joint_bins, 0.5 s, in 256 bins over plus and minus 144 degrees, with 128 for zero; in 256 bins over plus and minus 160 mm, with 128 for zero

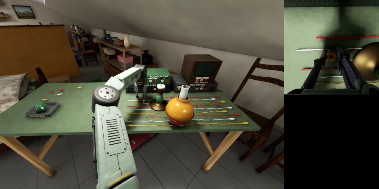R joints -24 104 105 56 70 85 -26, 892 -32 801, 0 0 -100, -5 -100 0, 28. Torso joints 566. Base. Camera 244 -5 1313, 81 -5 -58, -6 -100 0

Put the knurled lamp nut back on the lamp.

128 129 127 128 127 129 128 38 128 128 128 128
